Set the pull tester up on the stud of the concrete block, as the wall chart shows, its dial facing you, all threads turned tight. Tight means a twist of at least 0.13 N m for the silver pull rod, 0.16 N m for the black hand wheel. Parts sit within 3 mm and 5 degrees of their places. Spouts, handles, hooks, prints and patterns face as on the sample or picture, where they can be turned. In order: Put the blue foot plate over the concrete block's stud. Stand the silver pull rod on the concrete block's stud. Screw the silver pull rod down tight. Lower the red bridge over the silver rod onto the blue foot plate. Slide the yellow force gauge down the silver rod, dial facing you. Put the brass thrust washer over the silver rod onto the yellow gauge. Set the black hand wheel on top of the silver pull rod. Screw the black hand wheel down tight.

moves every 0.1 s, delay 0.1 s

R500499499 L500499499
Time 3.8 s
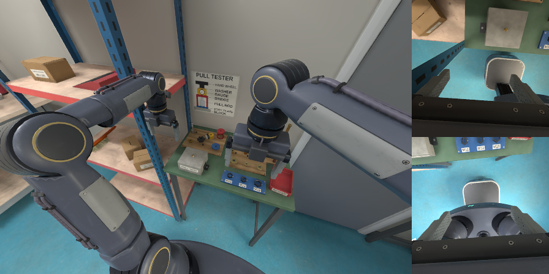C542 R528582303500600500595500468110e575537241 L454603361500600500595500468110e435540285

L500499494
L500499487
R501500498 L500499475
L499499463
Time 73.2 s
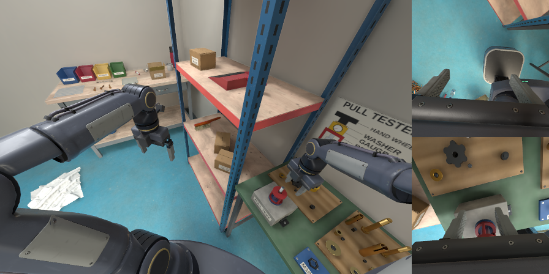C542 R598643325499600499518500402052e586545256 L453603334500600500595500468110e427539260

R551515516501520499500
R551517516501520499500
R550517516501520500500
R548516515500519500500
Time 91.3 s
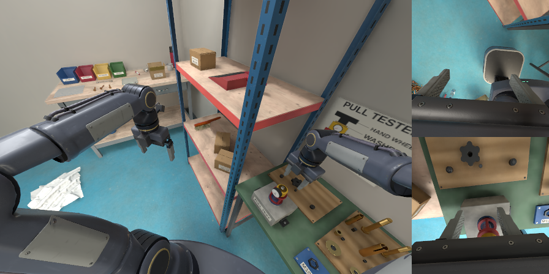C542 R595640329500600500540500408059e586546258 L453603334500600500595500468110e427539260

R537531523501503499500
R536531523501503500500
R533528520500503500500
R526521514
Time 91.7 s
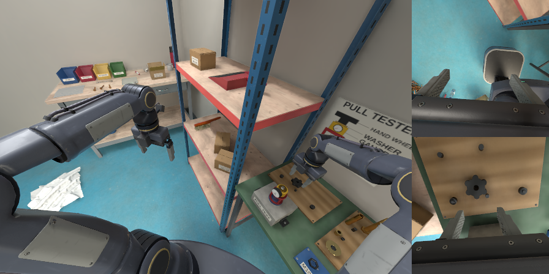C542 R608651338500600500536500407059e591555270 L453603334500600500595500468110e427539260

R518514510
R508506505
R502502501501501500500
hold
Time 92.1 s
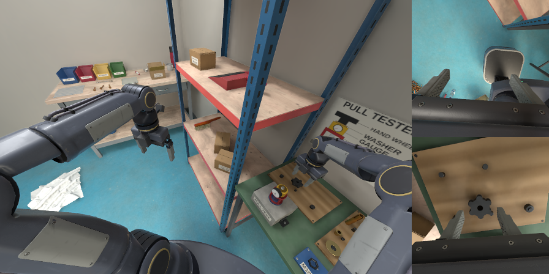C542 R613655341500600500535500406059e593559274 L453603334500600500595500468110e427539260

R500499499
hold
R500505500
R500511499
R500515499500501500500
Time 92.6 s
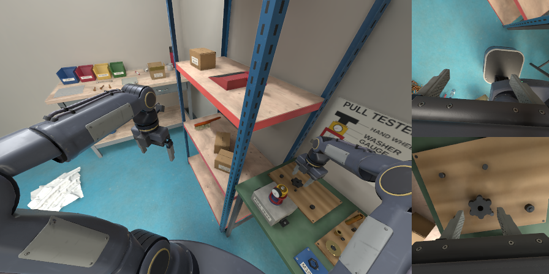C542 R613656341500600500535500406059e593560275 L453603334500600500595500468110e427539260

R500516499
R500514499
R500510499
R500505499
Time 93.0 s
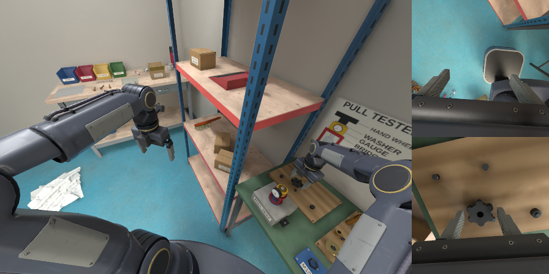C542 R613663341500600500534500406059e594562277 L453603334500600500595500468110e427539260

hold
hold
R500499500500500500479
hold
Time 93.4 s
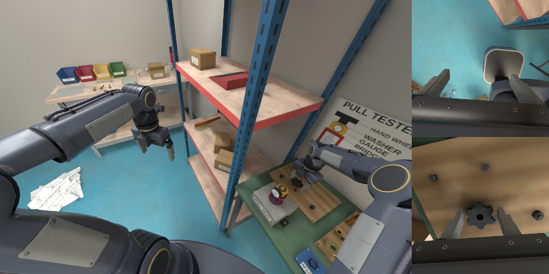C542 R613664341500600500534500406059e594562277 L453603334500600500595500468110e427539260

hold
hold
hold
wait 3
R499490499
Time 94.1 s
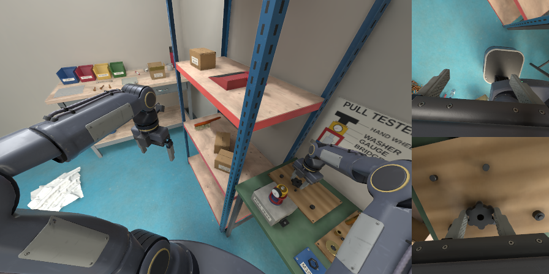C542 R613663341500600500534500406047e594562277 L453603334500600500595500468110e427539260

R499480499500499500500
R499467499500494499500
R498459498500487500500
R497452497500482500500
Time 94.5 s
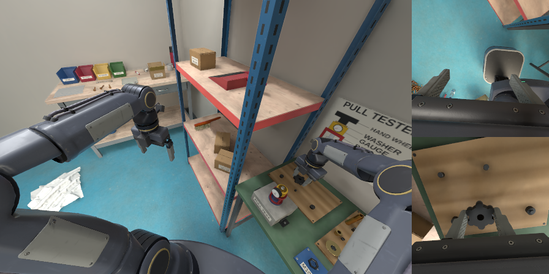C542 R612652341500600500542500409047e593558273 L453603334500600500595500468110e427539260

R495451495500481500500
R489450493500480500500
R484455489500481500500
R477459485500480500500
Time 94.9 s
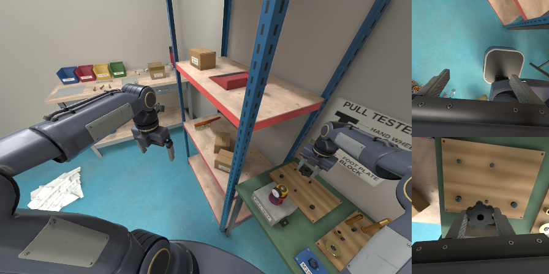C542 R608632338500600501566500424047e590551264 L453603334500600500595500468110e427539260

R471466480500480500500
R464475477500480500500
R460486474499480500500
R457494473499480500500
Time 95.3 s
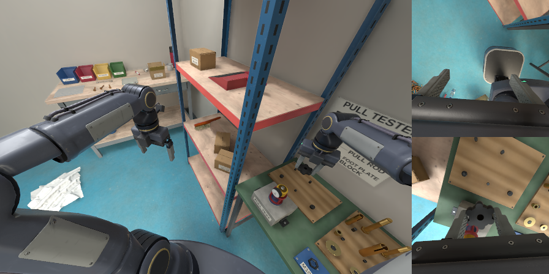C542 R593622328500600500586500449047e587544253 L453603334500600500595500468110e427539260

R457498473500480500500
R459499473500481500500
R462500475500483500500
R472503481499487500500
